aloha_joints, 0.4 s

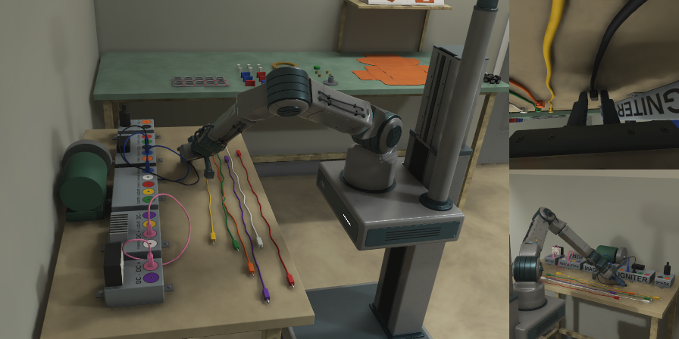R joints -29 60 -55 115 -65 2 -42, 560 -264 815, 25 -73 -64, 95 32 0, 19. Torso joints 460. Base. Camera 715 1209 1580, -22 -85 -48, -97 22 5
[-0.504, 1.051, -0.956, 1.999, -1.133, 0.043, -0.740, 0.17, 0.460, 0.000, 0.000, 0.000]

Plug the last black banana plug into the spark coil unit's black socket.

[-0.489, 1.039, -0.935, 1.994, -1.138, 0.058, -0.750, 0.00, 0.460, 0.000, 0.000, 0.000]
